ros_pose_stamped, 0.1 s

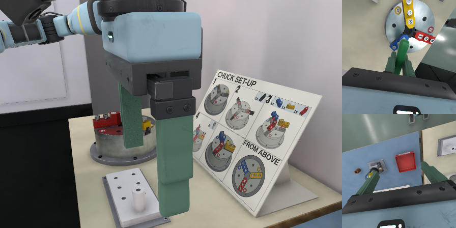R 312 -387 300, 0 0 -100, 0 100 0, 110. L 447 336 253, 0 -1 -100, -99 -11 0, 17. Base. Camera 255 -598 413, 34 89 -31, 93 -36 -2
right_pose: {position: {x: 0.3121, y: -0.3875, z: 0.2998}, orientation: {x: 0.000, y: -1.000, z: 0.000, w: 0.000}}
right_gripper: {position: 0.1100}
left_pose: {position: {x: 0.4468, y: 0.3364, z: 0.2530}, orientation: {x: 0.746, y: -0.666, z: 0.004, w: 0.001}}
left_gripper: {position: 0.0174}
base: {forward: 0.0000, left: 0.0000, turn_left: 0.000}

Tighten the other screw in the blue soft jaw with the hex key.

right_pose: {position: {x: 0.3121, y: -0.3876, z: 0.2999}, orientation: {x: 0.000, y: -1.000, z: 0.000, w: 0.000}}
left_pose: {position: {x: 0.4459, y: 0.3370, z: 0.2530}, orientation: {x: 0.566, y: -0.824, z: 0.008, w: 0.001}}
left_gripper: {position: 0.0000}
base: {forward: 0.0000, left: 0.0001, turn_left: 0.000}
